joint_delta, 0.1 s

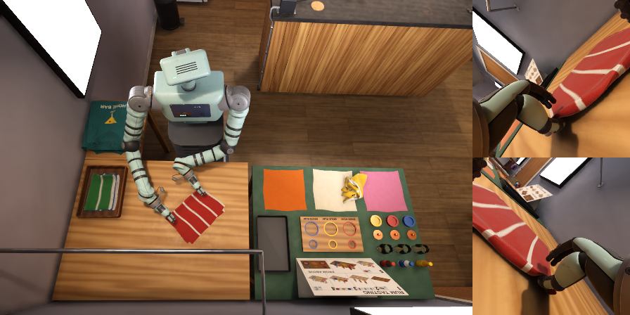R joints 22 27 -24 78 81 -33 -37, 544 -141 24, 34 31 -89, 66 60 46, 31, tips 12 18 104, 18 61 105, 3 61 105. L joints 32 -3 -68 75 23 -148 164, 401 16 23, 34 32 -88, -66 -59 -47, 32, tips 12 -17 104, 18 -62 105, 3 -62 105. Torso joints 315. Base. Camera 769 144 1495, -37 6 -93, 4 100 4

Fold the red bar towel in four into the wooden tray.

R481522503534489486534504t501498500i500502500m500501500 L482483506509493484501503t500502500i500499500m500499500 B500500500
